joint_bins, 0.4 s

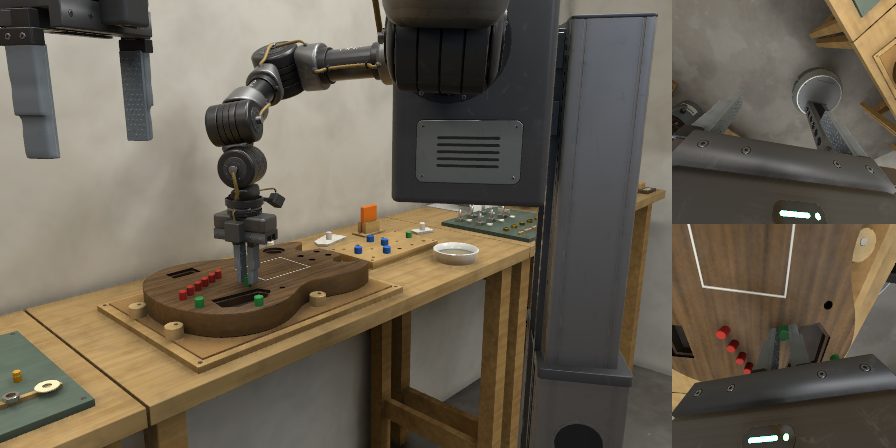R joints 89 16 -114 108 -67 -9 102, 444 -122 82, 1 0 -100, -98 20 -1, 14. L joints 3 132 5 131 -65 36 140, 320 461 404, 0 0 -100, 0 -100 0, 110. Torso joints 834. Base. Camera 32 863 443, 23 -94 -24, -97 -23 -1

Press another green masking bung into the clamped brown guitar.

124 128 127 125 130 126 125 17 127 128 128 127 128 128 128 255 128 128 128 128
